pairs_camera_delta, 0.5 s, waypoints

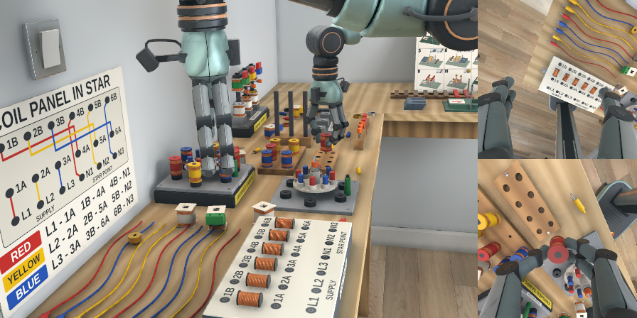R 211 -50 1313, 6 94 32, 69 19 -70, 20, tips 0 -20 145, 12 18 147, -12 17 146. L -34 -18 696, 6 94 32, -13 -31 94, 126, tips 0 75 145, 12 -74 147, -12 -74 147. Base. Camera 1288, -5 -94 -32

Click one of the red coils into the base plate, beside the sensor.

R: position x=+22 y=+46 z=-92 rotation rx=-0.8 ry=-3.6 rz=-1.6 grip=-15 thumb thumb_x=+0 thumb_y=+12 thumb_z=-4 index index_x=+0 index_y=-11 index_z=-4 middle middle_x=+0 middle_y=-8 middle_z=-3 | L: position x=+0 y=+0 z=+0 | base forward=+0 left=+0 turn_left=+0.0
